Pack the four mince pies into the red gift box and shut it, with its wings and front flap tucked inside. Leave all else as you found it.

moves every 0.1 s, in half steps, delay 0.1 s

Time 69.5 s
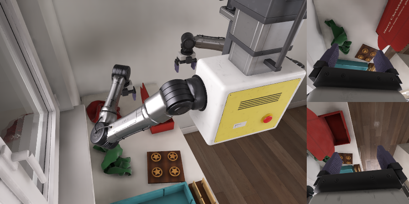C541 R544682532500600500595500530094e625644525 L458698480500600500595500530094e446683405

R500462500e500462500 L500462500e502460499
R500458500e500460500 L500458500e500458500
R500460500e500460500 L500460500e500460500
R500466500e500462500 L500466500e501462497
R500476500e502468499 L500476500e502466496
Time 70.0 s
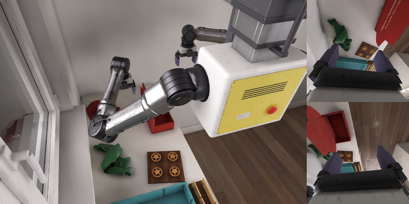C541 R544671532500600500595500530094e625633525 L458687480500600500595500530094e446672405

R500486500 L500486500e502480496
R500496500
hold
hold
L500498500
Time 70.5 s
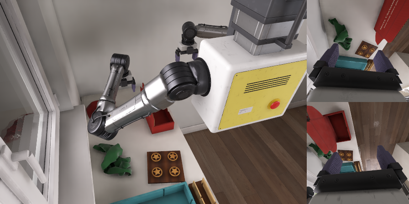C541 R544668532500600500595500530094e625629524 L458684480500600500595500530094e447668404

hold
B502500502
B509500509
B520500519
B531499530
B541498540
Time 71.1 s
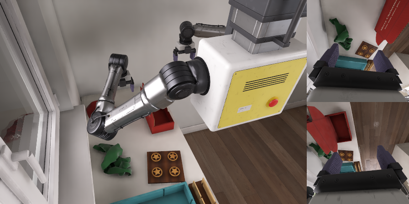C541 R540668534500600500595500533094e621629530 L455684480500600500595500533094e445668405

B550497548
B557495554
B561492559
B563489562
B563486562
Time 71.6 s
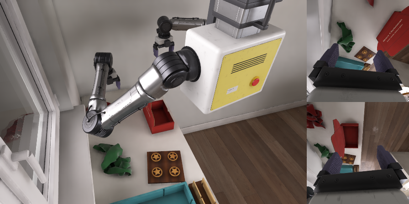C541 R509668553500600500587500550094e590629563 L436684483500600500587500550094e441668407

B561483561
B558481558
B551480553
B543481546
B534484538
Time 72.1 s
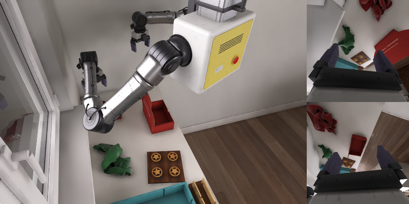C541 R474668569500600500573500568094e551629597 L419684485500600500573500568094e441668412

B525487528
B515492517
B506497507
hold
hold
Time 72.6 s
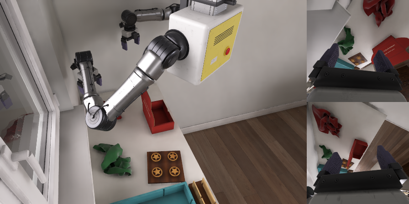C541 R461668574500600500567500574094e535629609 L414684485500600500567500574094e442668414

hold
hold
hold
L522516490500494500477e505490472
L546532479501486502500e508476444
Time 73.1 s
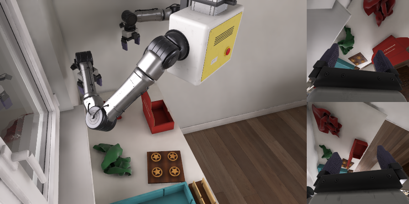C541 R462668573500600500567500574094e535629608 L414684485500600500567500574094e442668414

L563548468499480503500e510464426
L572554464501478502500e509454424
L579556464501476502500e517462431
L581556463501476502500
L581558463501478502500
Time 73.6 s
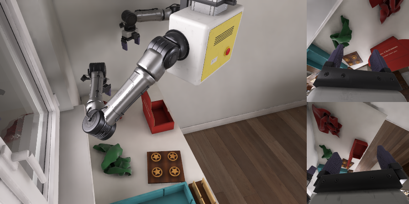C541 R462668573500600500567500574094e535629609 L431696477497600500552501585071e446659397

L581558463501476502500
L581554463501476502500
L582550464501478502500
L584548463501478502500
L585546465501476502500
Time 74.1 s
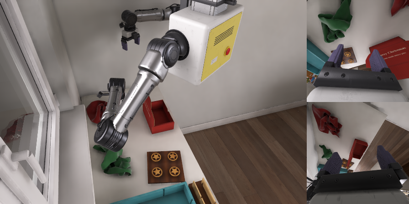C541 R462668573500600500567500574094e535629609 L453712467495600500532501595071e459661385

L588542465501478502500
L590540466499478503500
L590536466499478503500
L593532467501478502500
L593530467501480502500
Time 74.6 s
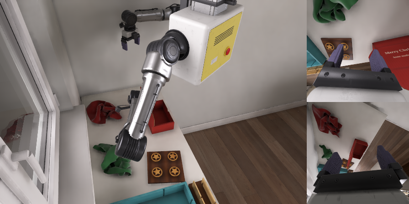C541 R462668574500600500567500574094e535629609 L478723457493600499511501599071e479664376

L596528467498480501500e581498477
L597528469498480501500e582494479
L595526470501480502500e586488481
L596526467501480502500e587482483
L596526467499480503500e585480487
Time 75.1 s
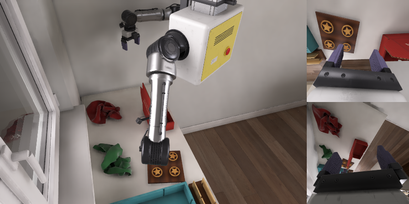C541 R462668574500600500567500574094e535629609 L504731448492600498491501600071e502663370

L594526468499478503500e584478489
L591524470501480502500e577476492
L577518475501484502500e545482496
L554512483501488502500e512494499
L528508491e493502500
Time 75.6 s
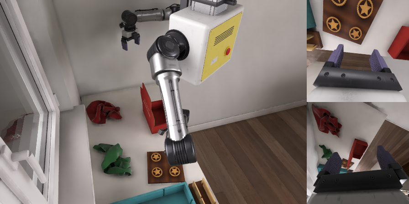C541 R462668573500600500567500574094e535629609 L529737440490599497473500596071e522657368

L511504495e486506500
hold
hold
L500500500
hold
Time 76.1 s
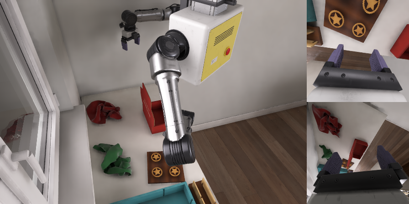C541 R462668573500600500567500574094e535629609 L532739439490599497471500596071e520658368

hold
L499504503
L497514509e522504507
L492528517502500499500e548506514
L492540520503502498500e567506520
L488548515503502501500e579504529
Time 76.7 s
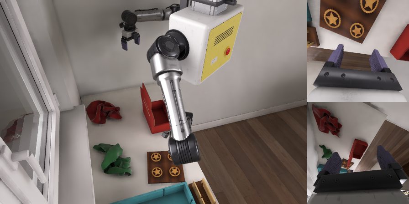C541 R462668573500600500567500574094e535629609 L531743441490600498471499596071e525659369

L487550506e588500535
L488548496e589496539
L490544485498498501500e582494539
L496536479e568492536
L498526479497498499500e551492529
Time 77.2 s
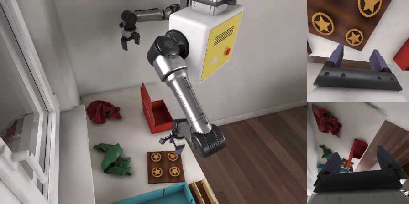C541 R462668574500600500567500574094e535629609 L528756441490599498471499596071e547659379

L500514486e531494518
hold
hold
hold
hold
L500516500
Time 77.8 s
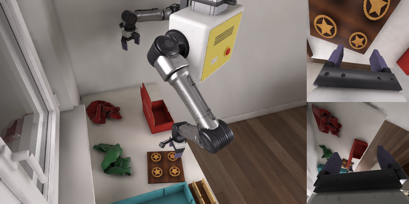C541 R462668573500600500567500574094e535629609 L528759438490599497470500595071e555658383

L500534500
L500544500
L499546498
L499542498
L500532500500500500481
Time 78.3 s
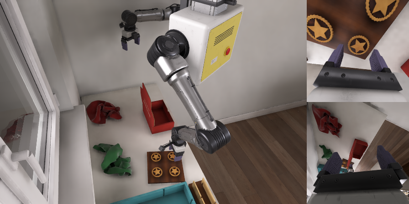C541 R462668573500600500567500574094e535629609 L528768438490599497470500595071e554663386

L500520500
L500510500
hold
hold
L500498500500500500494
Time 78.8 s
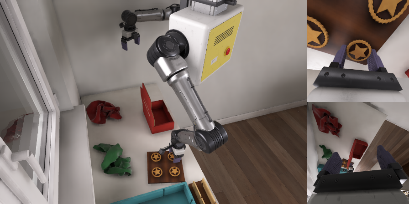C541 R462668573500600500567500574094e535629609 L528773438490599497470500595055e553666389

hold
L500500500500500500490
hold
L500500500500500500505
hold
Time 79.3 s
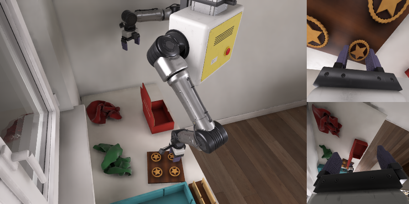C541 R462668573500600500567500574094e535629609 L528773438490599497470500595045e553666389

hold
hold
hold
hold
hold
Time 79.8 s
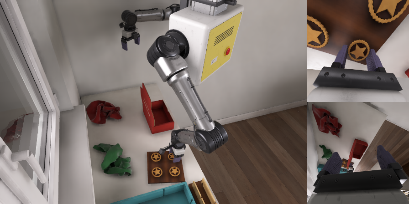C541 R462668573500600500567500574094e535629609 L528773438490599497470500595051e553666389

hold
hold
hold
L500500500500500500497
L500500500500500500509
hold
hold
L500500500500500500490
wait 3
L500500500500500500504
hold
hold
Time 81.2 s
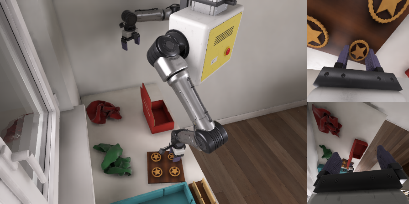C541 R462668573500600500567500574094e535629609 L528773438490599497470500595044e553666389

hold
hold
hold
hold
hold
L500500500500500500497
L500500500500500500509
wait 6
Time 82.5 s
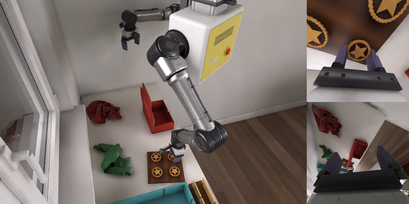C541 R462668573500600500567500574094e535629609 L528773438490599497470500595052e553666389

L500472500
L500444500
L499426503
L494422513e512464478
L484432537e507488496
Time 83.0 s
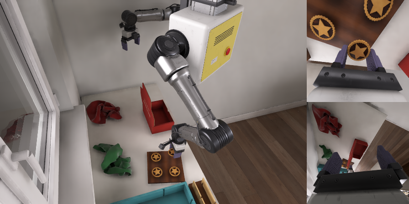C541 R462668573500600500567500574094e535629609 L528760438490599497470500595052e555660385

L473452564e504520521
L467476587e501548545
L462492595e495564561
L461500596e491568569
L461500596e487566574
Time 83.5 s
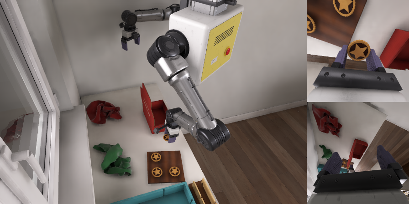C541 R462668573500600500567500574094e535629609 L520751458490599497470500595052e556666392

L462500595
L461500596
L461500596
L461500596
L462500595e467544584
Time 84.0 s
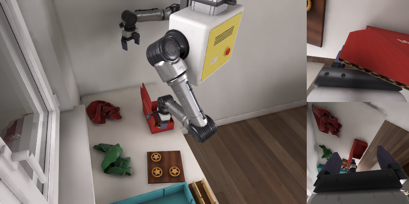C541 R462668573500600500567500574094e535629609 L509752485490599497470500595052e552683414

L465498591e465538581
L470498573
L478500553
L489500527
L495500511
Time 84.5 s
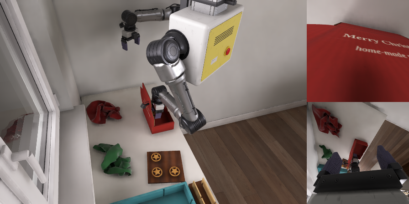C541 R462668574500600500567500574094e535629609 L501751504490599497470500595052e544692434

hold
L500500500
hold
hold
L500520500
L500540500
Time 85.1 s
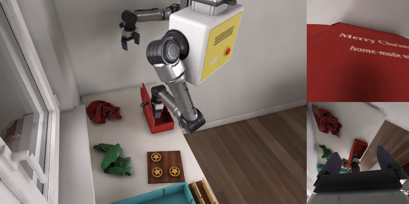C541 R462668573500600500567500574094e535629609 L501752505490599497470500595052e544692435

L500552500
L500558500
L497560499
L499558498500502500500
L500552500e477510506
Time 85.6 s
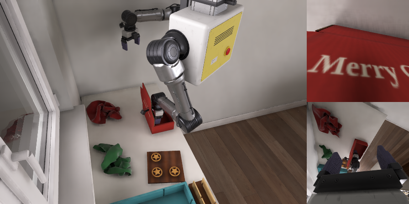C541 R462668573500600500567500574094e535629609 L501767505490599497470500595052e541694437

L500540500500500500513
L499522498
L500508500
hold
hold
